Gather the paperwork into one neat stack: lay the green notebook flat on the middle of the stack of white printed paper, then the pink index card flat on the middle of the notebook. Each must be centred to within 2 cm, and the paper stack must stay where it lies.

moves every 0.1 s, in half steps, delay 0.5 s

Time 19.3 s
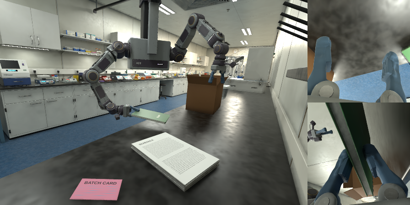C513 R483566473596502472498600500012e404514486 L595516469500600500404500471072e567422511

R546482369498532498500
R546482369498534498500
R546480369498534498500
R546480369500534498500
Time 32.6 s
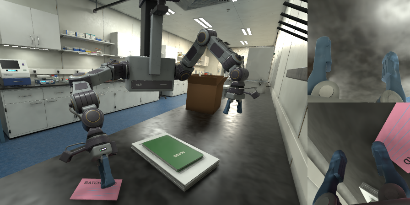C513 R476575333539575446456567560036e424518411 L602549427500600500405500468072e573455468

R500512502
hold
hold
B497498500
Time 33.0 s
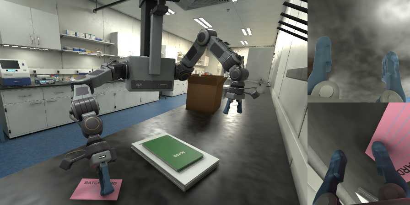C513 R475581333539574446457567561035e425521412 L602549427500600500405500468072e573455468

B490493500
B481486500
B471479500
B462472500
B454467500
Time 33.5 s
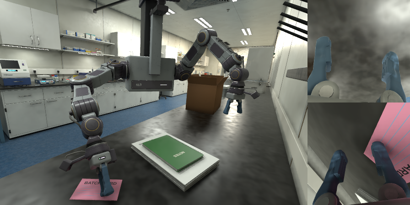C513 R475581333539574445458567561035e425521412 L602549426500600500405500468072e573455468

B449463500
R494512508 B446461500
B445460500
B446461500
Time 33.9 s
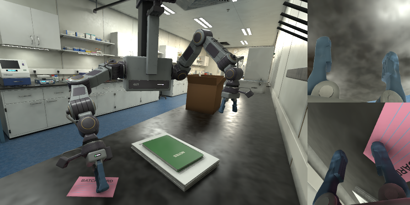C513 R469581337540574445458568560034e419521416 L596549431500600500405500468072e566455473

B449463500
B455467500
B462472500
B470478500
